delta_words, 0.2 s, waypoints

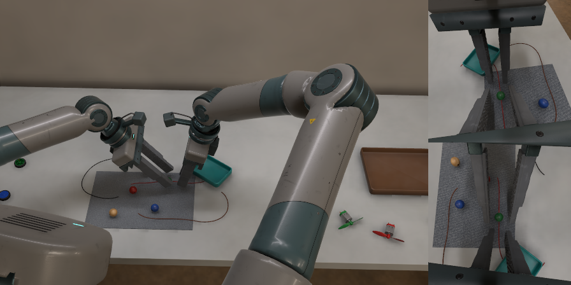R -60 1015 874, -27 96 4, 13 0 99, 22. L -103 1007 874, 60 80 0, 0 0 -100, 38. Camera 1042, 1 71 70, 100 -2 0

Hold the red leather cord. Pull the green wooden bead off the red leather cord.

R down 7 near 2 tipaway 0 L right 3 down 11 tipaway 0
